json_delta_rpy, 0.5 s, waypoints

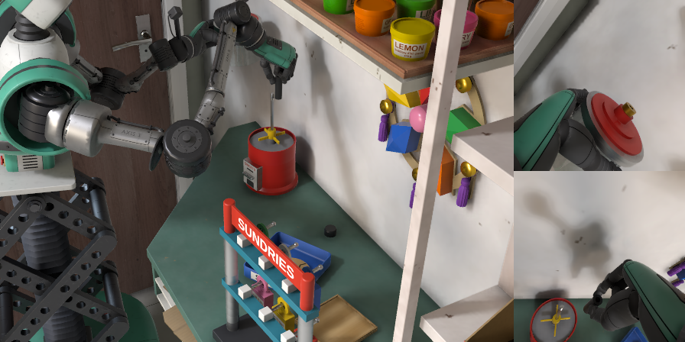R 571 -92 328, 7 21 -98, 96 -28 1, 4, tips 15 32 124, 17 58 125, 7 45 63, -10 43 56, -22 42 51. L 527 132 356, 99 -10 -11, -10 -100 0, 96, tips 15 14 122, 20 -112 120, 3 -110 125, -13 -109 121, -29 -104 103. Base. Camera 72 -1568 1147, 24 79 -57, 96 -29 0

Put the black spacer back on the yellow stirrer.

{"right": {"position": {"x": -1.3, "y": 51.0, "z": -3.1}, "rotation": {"roll": 0.3, "pitch": 0.0, "yaw": 1.6}, "grip": 0.00, "thumb": {"thumb_x": 3.0, "thumb_y": 13.0, "thumb_z": -4.0}, "index": {"index_x": 1.0, "index_y": -13.0, "index_z": -4.0}, "middle": {"middle_x": 0.0, "middle_y": 0.0, "middle_z": -0.1}, "ring": {"ring_x": -0.2, "ring_y": 0.3, "ring_z": -0.1}, "little": {"little_x": 0.4, "little_y": 0.0, "little_z": -0.1}}, "left": {"position": {"x": -0.8, "y": -0.1, "z": 0.9}, "rotation": {"roll": 0.1, "pitch": 0.0, "yaw": -0.1}, "grip": 0.99, "thumb": {"thumb_x": -3.9, "thumb_y": -28.0, "thumb_z": 4.0}, "index": {"index_x": 0.4, "index_y": 6.2, "index_z": 2.2}, "middle": {"middle_x": 2.1, "middle_y": 14.7, "middle_z": 1.4}, "ring": {"ring_x": 0.6, "ring_y": 7.8, "ring_z": 2.2}, "little": {"little_x": 0.4, "little_y": 1.4, "little_z": 0.3}}, "base": {"forward": -0.1, "left": -0.1, "turn_left": 0.0}}
